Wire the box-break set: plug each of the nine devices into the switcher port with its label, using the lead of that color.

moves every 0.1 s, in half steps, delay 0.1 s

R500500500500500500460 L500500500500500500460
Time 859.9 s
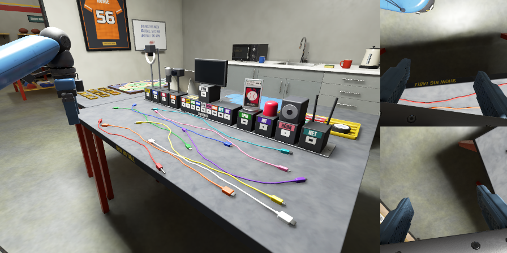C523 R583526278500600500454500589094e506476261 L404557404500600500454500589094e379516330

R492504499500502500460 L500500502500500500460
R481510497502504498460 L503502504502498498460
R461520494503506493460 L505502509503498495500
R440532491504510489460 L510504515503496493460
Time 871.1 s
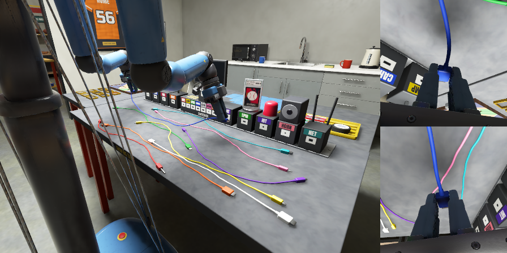C523 R532568433536591479550500586019e475516374 L411568564507590542402499518019e398515459

R472480543502464500500 L507480493500516500500
R473484547500466500500 L512484496500516500500
R473488550500466500500 L516488498500518500500
R472492555500464502500 L518492499500518500500
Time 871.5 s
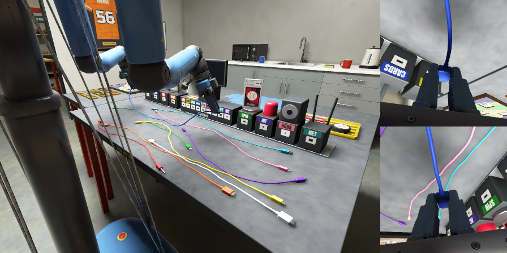C523 R525563444541591490522501598019e475516375 L413563563514590541405500532019e398515459

R472498559500464502500 L518498501500516500500
R473500561500464500500 L521500503498516500500
R473502563502464500500 L523502505500516500500
R471504565502464500500 L523504505500516500500
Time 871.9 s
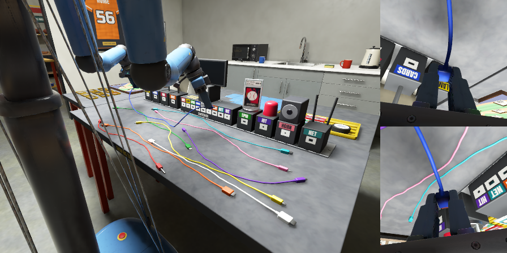C523 R519563456542591500498501600019e475516378 L417563563518590539409500542019e398515461

R471508565500464500500 L525508504500516498500
R472510567500464502500 L527510506500516498500
R472512571500464502500 L527512506500516500500
R472512571500464500500 L527512508500516500500
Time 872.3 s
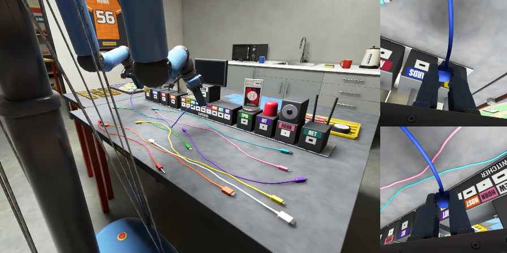C523 R513565470540591512470501596019e475515385 L422564564523590536415500553019e399514464

R470512571500464500500 L527514508500516500500
R470512571502466502500 L525512506500516500500
R472512569502466502500 L527512506500516500500
R475514562500468500500 L527514506500514500500
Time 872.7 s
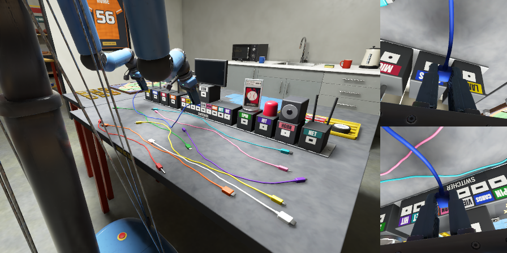C523 R507568486535591522446500584019e476513394 L428567566527590533423500563019e400513467

R481522551500474500500 L521522507500512500500
R490530540500482500500 L517532508500508500500
R500536524500490500500 L515538508
R506540513 L511540508
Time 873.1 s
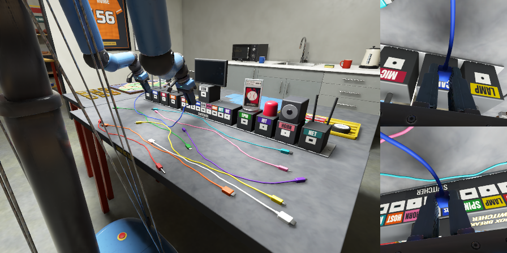C523 R502573498530591528430501572019e476509403 L433573567530591530429500570019e401512471

R507536507 L507536507
R507526505 L505526505
R504514501 L502512502502502500500
hold
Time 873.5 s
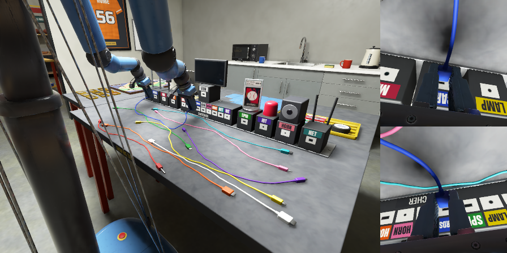C523 R504580501530591529429501571019e477508407 L435581569530590530429500570019e402511475

L500500498
hold
hold
hold
